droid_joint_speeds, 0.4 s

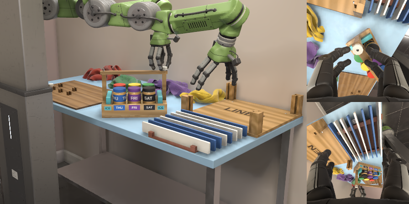R joints 70 15 61 24 128 154 -113, 290 -607 223, 11 33 -94, -95 31 0, 126, tips 18 -74 147, 18 74 147, -18 74 147, -18 -74 147. L joints -50 21 56 20 139 121 -159, 428 -220 209, 0 0 -100, -98 -21 0, 36, tips 19 26 147, 18 -26 147, -18 -25 146, -18 26 146. Torso joints 848. Base. Camera -818 -1402 532, 69 67 -27, 70 -71 0

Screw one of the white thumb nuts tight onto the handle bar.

[0.00, 0.00, 0.00, 0.00, 0.00, 0.00, 0.00, 0.00, 0.000, 0.000, 0.000, 0.000, 0.000, 0.000, 0.000, 0.000, 0.000, 0.000, 0.000, 0.000, -0.05, 0.00, -0.17, 0.28, -0.09, 0.17, 1.49, 0.71, 0.000, 0.000, 0.000, 0.000, 0.000, 0.000, 0.000, 0.000, 0.000, 0.000, 0.000, 0.000, 0.000, 0.000, 0.000, 0.000]
